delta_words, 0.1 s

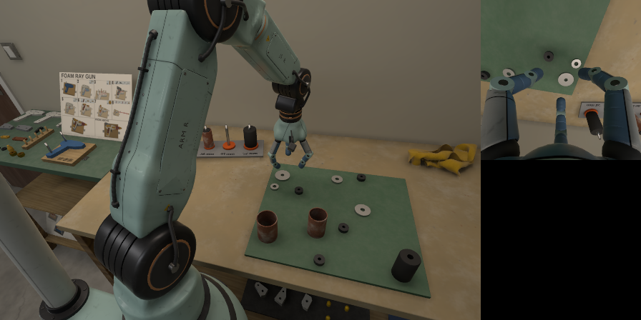R 102 525 647, 0 100 1, -82 -1 57, 63, tips 0 -40 147, 34 20 147, -35 20 147. Base. Camera 664, -6 62 78, 100 9 0

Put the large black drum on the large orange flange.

R right 33 down 3 near 45 tipaway 0 close 1t500500500i500500500m499501500 B500500500
